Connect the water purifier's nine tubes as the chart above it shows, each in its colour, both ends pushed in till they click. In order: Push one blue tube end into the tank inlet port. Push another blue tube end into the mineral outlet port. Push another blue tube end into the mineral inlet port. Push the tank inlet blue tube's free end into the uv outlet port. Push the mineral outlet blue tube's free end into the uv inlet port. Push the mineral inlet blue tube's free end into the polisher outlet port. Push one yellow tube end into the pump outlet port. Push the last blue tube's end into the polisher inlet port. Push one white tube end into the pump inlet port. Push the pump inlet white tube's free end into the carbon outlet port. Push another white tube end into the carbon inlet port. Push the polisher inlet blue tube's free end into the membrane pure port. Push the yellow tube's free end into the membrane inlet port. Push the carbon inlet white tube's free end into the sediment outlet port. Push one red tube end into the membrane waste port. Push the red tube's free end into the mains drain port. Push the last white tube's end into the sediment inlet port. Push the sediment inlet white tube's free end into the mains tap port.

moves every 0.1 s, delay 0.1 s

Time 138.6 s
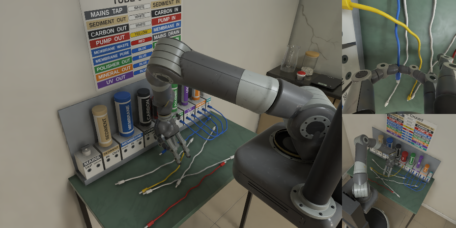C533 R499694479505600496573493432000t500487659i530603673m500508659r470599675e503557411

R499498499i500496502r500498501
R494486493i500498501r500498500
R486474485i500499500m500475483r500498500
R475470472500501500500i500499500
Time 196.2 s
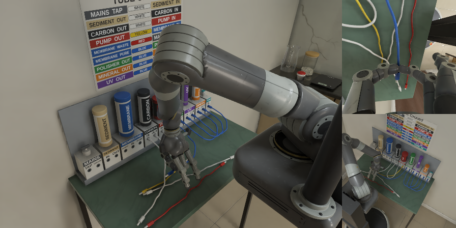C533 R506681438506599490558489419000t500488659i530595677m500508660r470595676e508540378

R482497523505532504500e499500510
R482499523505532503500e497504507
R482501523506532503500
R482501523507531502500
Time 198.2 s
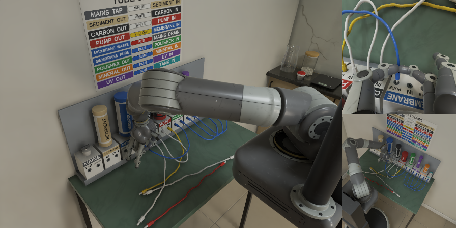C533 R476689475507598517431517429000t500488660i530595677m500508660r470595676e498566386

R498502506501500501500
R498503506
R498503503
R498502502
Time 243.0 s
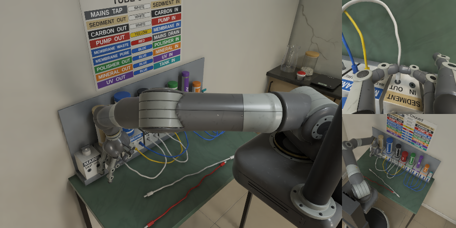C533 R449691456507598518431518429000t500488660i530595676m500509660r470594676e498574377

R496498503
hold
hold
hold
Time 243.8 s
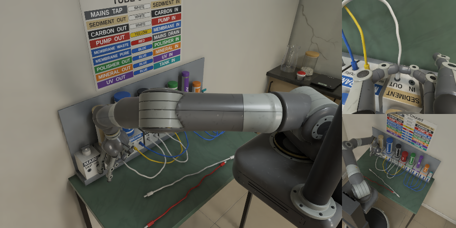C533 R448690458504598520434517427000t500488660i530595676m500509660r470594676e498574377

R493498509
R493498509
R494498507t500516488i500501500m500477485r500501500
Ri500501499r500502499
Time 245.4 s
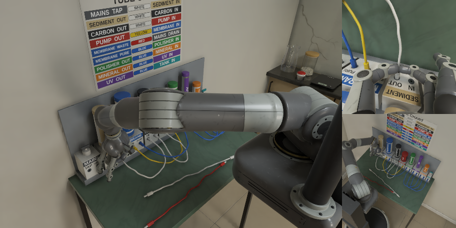C533 R447690458502598521435517426000t500488659i530598674m500509660r470598675e498573375

R501499499t500492499i500520487m500508501r500518489
R502498498t500493500i500514489m500509502r500513490
R503495495m500504501r500508494
R508486487500498500500t500499500
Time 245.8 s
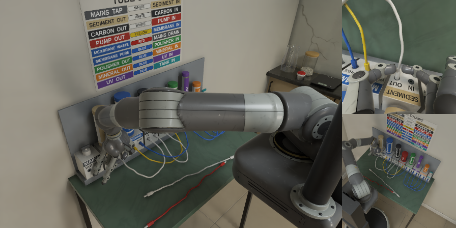C533 R448690456502598521435517426013t500481658i530623659m500517660r470622659e498572374

R514478478499495500500i500502498
R522479465497487501500e514468470
R528485455496477500500e518463469
R529493453495471499500e519463477
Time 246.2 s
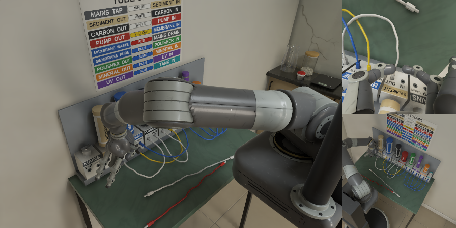C533 R455682445498598518447514417013t500481658i530624657m500517660r470625657e502562365

R528499455494469499500e517468486
R528503457493468498500e515473489
R527503457494468497500
R527505456494468497500
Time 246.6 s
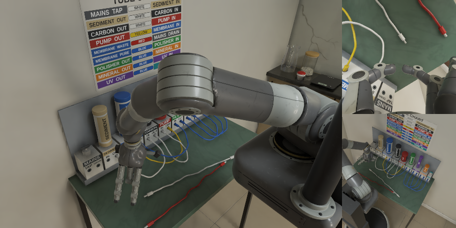C533 R469682422494600506498506400013t500481658i530624657m500517660r470625657e511545356

R527506456494468496500
R527507456495467495500
R526508458496469495500
R522507465496474495500e508498486
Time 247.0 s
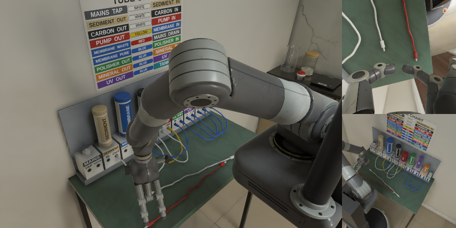C533 R480684404498600498541499409013t500481658i530624657m500517660r470625657e515541353

R516505474497480496500
R511503483498487497500
R507502489499493498500
R503501495500497499500
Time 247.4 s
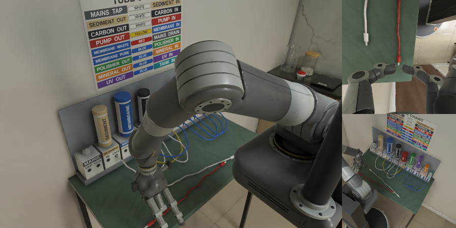C533 R486686394504600495564493423013t500481658i530624657m500517660r470625657e519540348

hold
hold
hold
hold
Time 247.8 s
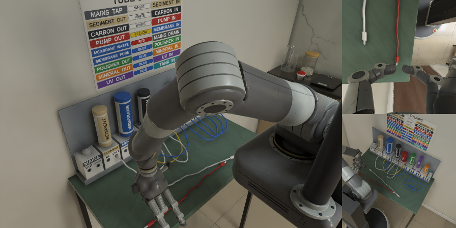C533 R487687393505600495565493424013t500481658i530624657m500517660r470625657e519540347

R502509502
R504519503
R505525504
R505528505
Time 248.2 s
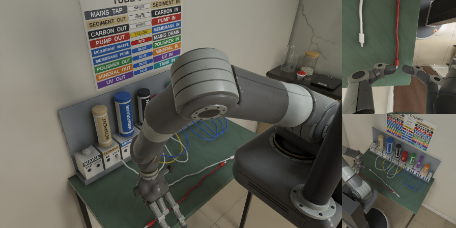C533 R488692394505600495565493424013t500481658i530625657m500517660r470625657e517543348

R505530505e486523506
R504529503499500501500e487523506
R502522502e491518504
R501515501e494512503
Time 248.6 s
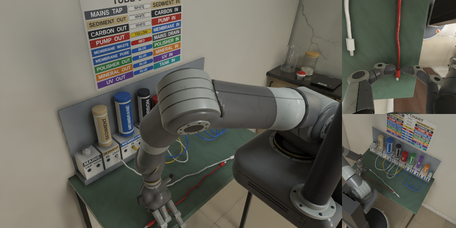C533 R490706396505600494565493424013t500481658i530624657m500517660r470625657e510554350

R501508500
R500504499m500499500
R498502498t500502499i500498502m500496498r500498502
R497501497t500505498i500494505m500492496r500495505
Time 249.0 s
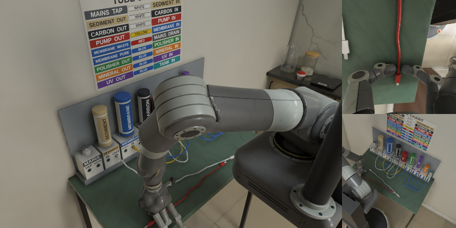C533 R489708395504600494565493424012t500481657i530624657m500516660r470625657e509556351

R497501497t500509496i500493506m500485492r500493506
R497500498t500514492i500492506m500479487r500492507
R498500499t500514493i500492506m500481489r500492506
R499499499i500492506r500492506
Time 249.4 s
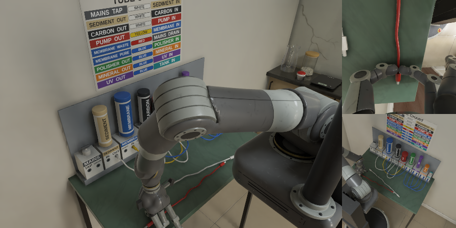C533 R488708394504600494565493424000t500486656i530617663m500509656r470617663e509556350

Rt500514492i500492505m500481488r500492506
R500498500t500515491i500492505m500479487r500492505
R500495500i500492505r500495503
R500490500t500515491i500492505
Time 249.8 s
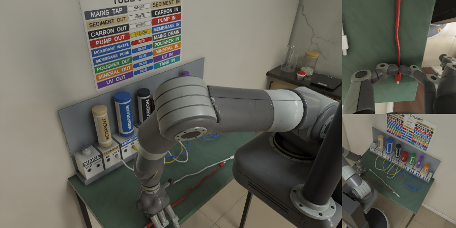C533 R488707394504600494565493424000t500487657i530606671m500509658r470606671e510555350

R501480500i500492504m500478486r500496502
R500471500t500516491i500493504r500495503
R500471500t500516490i500494503m500477485r500495503
R501477500r500496502
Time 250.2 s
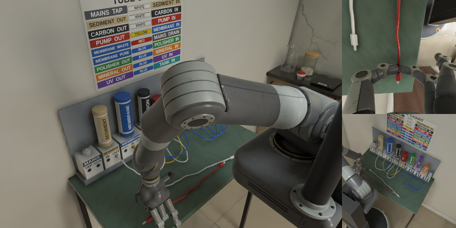C533 R488698394504600494565493424000t500487658i530598675m500509659r470603673e513549350

R500487501t500516489
Rm500476484
Rr500498501
Rr500498501
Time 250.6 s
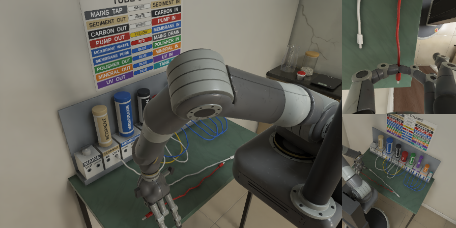C533 R488693394504600494565493424000t500487658i530595676m500509659r470599675e515544349

Rt500517489
R499494499e504498494
R495479495501503500500r500498500
R488465488501507500500
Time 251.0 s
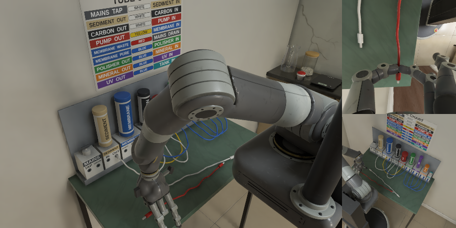C533 R488691394504600494565493424000t500488659i530595676m500509659r470598675e516544348

R477458478502513501500r500498500
R469461477504520502500m500475483r500499501
R465469490504527501500
R468478513503531501500t500517488
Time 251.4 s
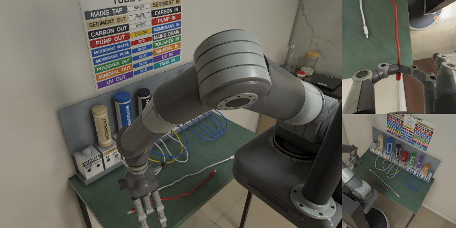C533 R477674386501600498544497410000t500488659i530595676m500509660r470595676e526534342

R476485540502532500500r500499500
R484489558501532500500e478510523
R487491565500531500500e475511529
R489495565501530501500
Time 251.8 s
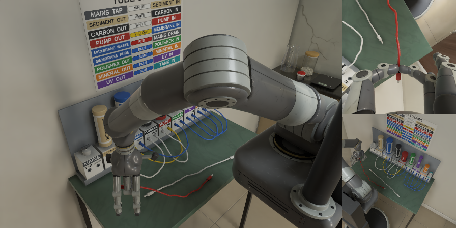C533 R467668405501600500496500400000t500488659i530595676m500509660r470594676e521537346

R493503565502528501500
R496511564503526502500
R499519562504523502500
R500526560504521502500
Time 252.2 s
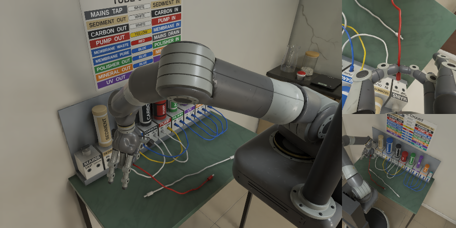C533 R464670433500600503455503411000t500488659i530595676m500509660r470594676e510544361

R499530558505519502500
R498530552504515501500
R495527537503509501500
R493522523502505501500
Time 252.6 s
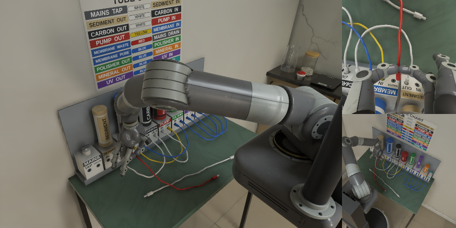C533 R464683457501600508434507425000t500488659i530595676m500509660r470594676e501557377

R494516511
R496509505501500501500
hold
R499500500
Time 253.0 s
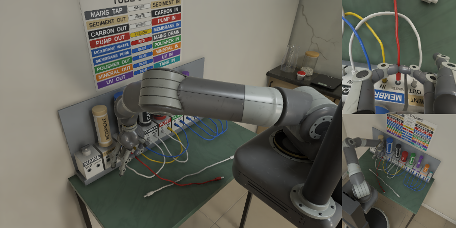C533 R461689462500600510431507428000t500488659i530595676m500509660r470594676e498565383

hold
hold
R501500500
hold
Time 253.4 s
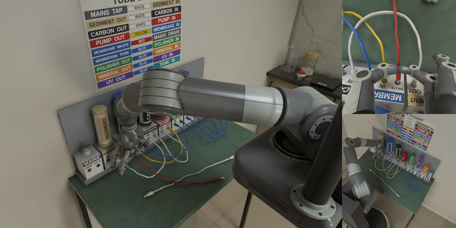C533 R461689462500600510431507428000t500488659i530595676m500509660r470594676e498565383

hold
hold
R498503503
R497505505500501500500
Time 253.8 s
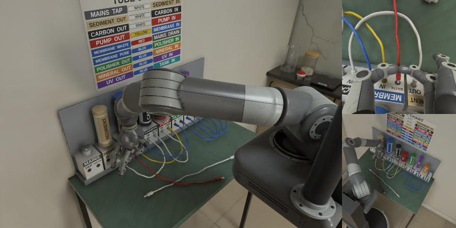C533 R461689462500600510431507428000t500488659i530595676m500509660r470594676e498565383

R497505505
R497503503
R498502502
R498502501
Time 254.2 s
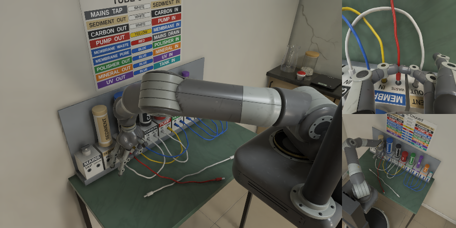C533 R460691464500600510431507428000t500488659i530595676m500509660r470594676e498567385

R497501502
R496499502
R496498502
R495497502
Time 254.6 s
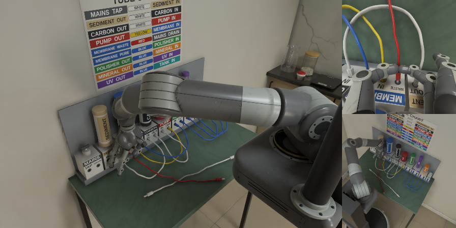C533 R458691465500600510431507428000t500488659i530595676m500509660r470594676e498568385

hold
hold
hold
R497498504501499501500
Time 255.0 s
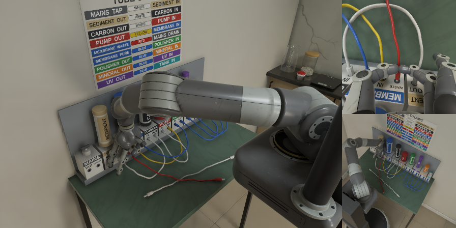C533 R458691465500600510431507428000t500488659i530595676m500509660r470594676e498568386

R495498506502499502500
R493498507503499503500
R493498508503499503500
R493497509
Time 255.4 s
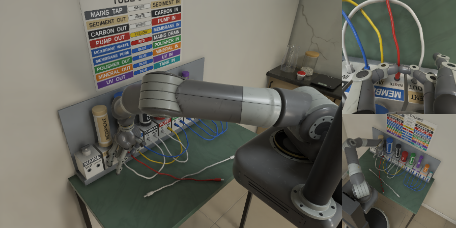C533 R456691466497599512432507427000t500488659i530595676m500509660r470594676e498568385

R493498509t500516489m500477484
R495499507i500501499m500478485r500501499
Rt500514491i500502499m500480487r500503499
R497499503t500512492i500504498m500483490r500505498
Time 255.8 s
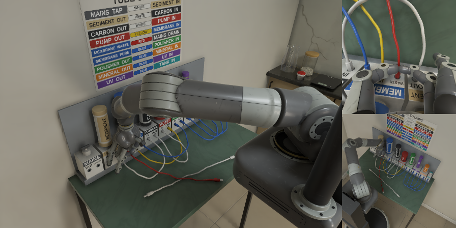C533 R456690467497599513432507427000t500488659i530595676m500509660r470595676e498568386

R499500500t500509494i500507497m500487493r500507497
R501500499t500508495i500508496m500490494r500508496
R501500499i500508495m500489494r500508496
R501500499t500509494i500506496m500488493r500506496
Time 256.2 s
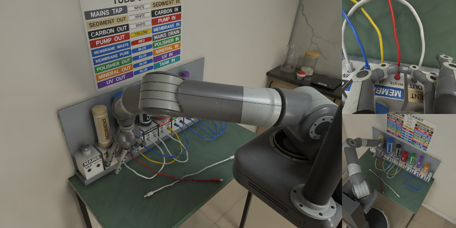C533 R456691466496599513432507427000t500488659i530603673m500509660r470603672e498568384

Rm500487493
Rt500510494m500486492
Ri500498502r500498501
Rt500509494i500495503m500488493r500495503
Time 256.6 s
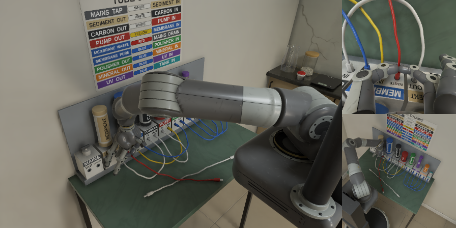C533 R456691466496599513432507427000t500488659i530607670m500509660r470607669e498567384

R500500500t500505496i500501500m500492495r500501500
Rt500498497i500512492m500501498r500511493
R500500499t500494499i500516489m500507500r500516489
R501499499t500493499i500514489m500508500r500515489
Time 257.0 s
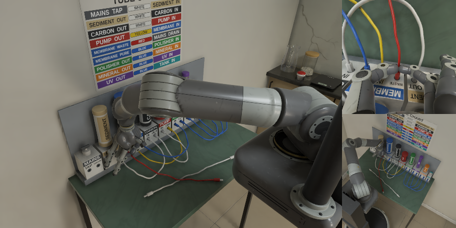C533 R456691466496599513432507427001t500486657i530615665m500511659r470614665e498567384

R502497498i500510492m500507501r500511492
R504495496t500497500e501497493
R510486490500502500500m500501500e504488485
R517478485500506500500e507479480
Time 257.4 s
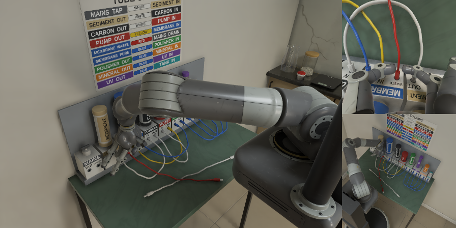C533 R458689464496599513432507427013t500481658i530625657m500517660r470624657e498566382

R529479482499515500500
R540485484498525500500
R542493488498530499500
R539498492498532499500
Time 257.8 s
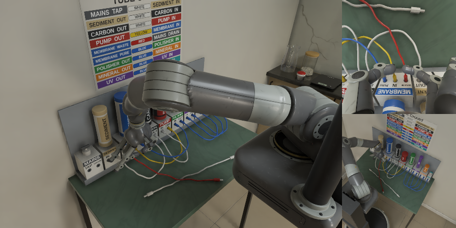C533 R472681457499599513414505449013t500480658i530625657m500517660r470623658e502556374

R538501493498532499500
R538502494498532500500
R538502494498532500500e502495500
R538501494497532500500e502494502
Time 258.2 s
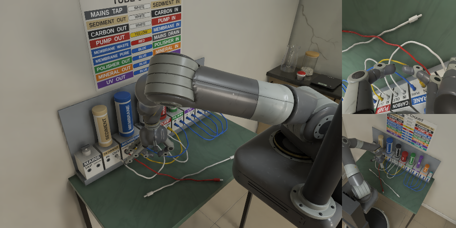C533 R491681454504600509400504502013t500480658i530625657m500517660r470623658e504551372

R538502493498531501500
R538502494498531501500
R538503494498532501500
R538504494499532501500
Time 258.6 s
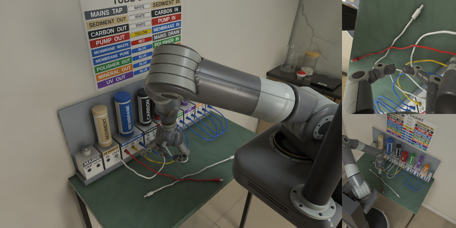C533 R508682451505600503413503549013t500480658i530625657m500517660r470623658e505547375

R538505493499531501500e501494510
R538506493499531501500e500496513
R539507493499531501500e500495517
R539507494500531502500e500495520
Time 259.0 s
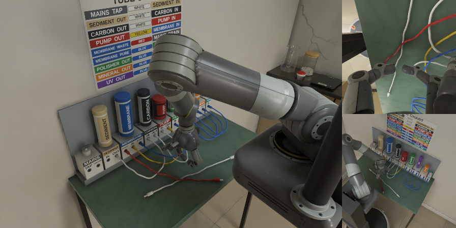C533 R525685447504600500447502585013t500480658i530625657m500517660r470623658e506545381

R538506494500531502500e500496522
R537506494500530502500e499498522
R531505495500525501500
R524504496500519501500
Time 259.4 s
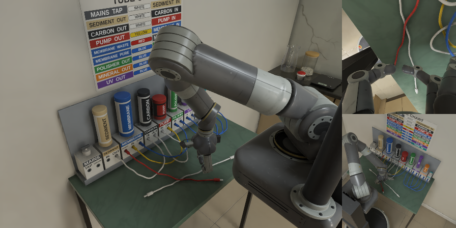C533 R539687445501600500485500599013t500480658i530625657m500517660r470623658e505544388

R515503497500513500500
R509502498500508500500
R505500499
hold
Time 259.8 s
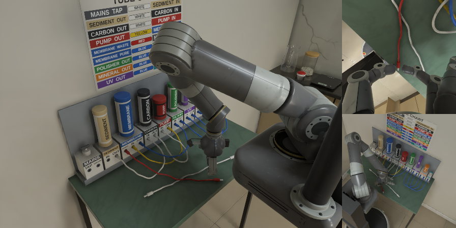C533 R545688444500600500503500600013t500480658i530625657m500517660r470623658e506543394

R500500500
hold
hold
hold
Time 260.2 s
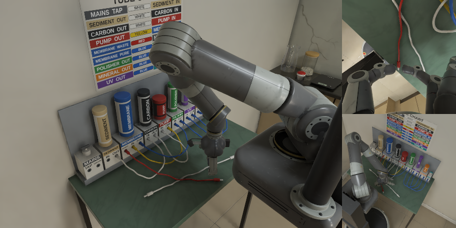C533 R545688444500600500502500600013t500480658i530625657m500517660r470623658e506543395

R501512500502500500500e493516497
R502525500504500500500e487531496
R503534500505500500500e484540495
R503537500505500500500e486543497
